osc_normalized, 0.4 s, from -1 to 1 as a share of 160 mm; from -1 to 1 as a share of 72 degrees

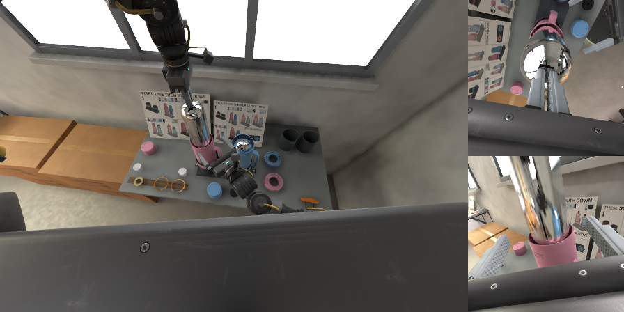R 470 65 335, 83 56 0, 56 -83 0, 110. L 551 122 507, 0 1 -100, -100 7 0, 6. Base. Camera 117 -4 874, 49 -3 -87, -6 -100 0

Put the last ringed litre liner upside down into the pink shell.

[-0.003, 0.002, 0.002, 0.000, 0.000, 0.000, -0.99, 0.000, 0.002, -0.547, 0.000, 0.000, 0.000, 1.00, 0.000, 0.000, 0.000]
